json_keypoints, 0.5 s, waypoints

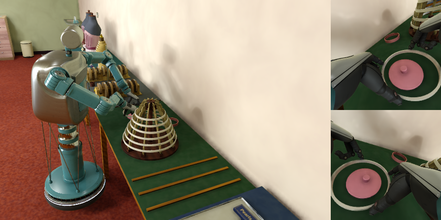R 453 154 47, 0 34 -94, 100 -1 0, 73, tips 15 -13 123, 15 107 123, 6 43 74. L 455 280 47, -1 -34 -94, -100 2 0, 73, tips 15 12 123, 16 -108 123, 6 -43 75. Base. Camera 658 -1591 950, 3 90 -44, 100 -1 4
{"right": {"points": [452.6, 113.7, 159.5, 406.8, 154.9, 46.6, 499.5, 153.6, 46.6], "thumb": [15.3, -12.6, 122.7], "index": [15.3, 106.7, 123.3], "middle": [5.9, 43.3, 74.3]}, "left": {"points": [456.2, 320.2, 160.3, 408.6, 280.4, 47.5, 501.7, 278.8, 47.2], "thumb": [14.7, 12.3, 122.8], "index": [15.7, -108.1, 122.7], "middle": [6.2, -43.4, 74.6]}, "base": [0.0, 0.0, 0.000]}

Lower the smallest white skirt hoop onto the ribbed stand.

{"right": {"points": [451.9, 111.6, 164.3, 413.5, 152.8, 51.5, 491.2, 151.8, 51.4], "thumb": [17.2, -10.4, 123.5], "index": [16.3, 103.4, 125.3], "middle": [5.9, 44.0, 74.6]}, "left": {"points": [456.5, 317.1, 165.5, 416.5, 276.9, 52.8, 494.4, 275.7, 52.5], "thumb": [17.2, 11.1, 123.5], "index": [15.5, -104.4, 124.1], "middle": [6.2, -43.4, 74.5]}, "base": [0.1, -0.2, 0.000]}
